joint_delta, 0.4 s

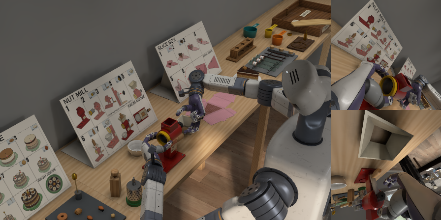R joints 72 42 -74 53 137 -102 125, 587 -212 975, 1 100 -1, -64 0 -77, 65, tips 11 7 124, 26 86 126, 5 88 126, -10 41 59, -22 41 54. L joints 46 31 -65 96 30 -7 117, 588 -68 977, -1 -100 -1, -100 1 8, 54, tips 9 -12 124, 25 -80 125, 8 -82 126, -10 -43 56, -22 -42 51. Torso joints 674. Base. Camera -162 987 1956, 48 -69 -55, -82 -58 1

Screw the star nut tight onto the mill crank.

R598525434544349515489531t503483499i498517499m501515499r500499506l501498505 L499500498499500502499485t506469494i498515498m499518496r500500500l501500501 B500500500
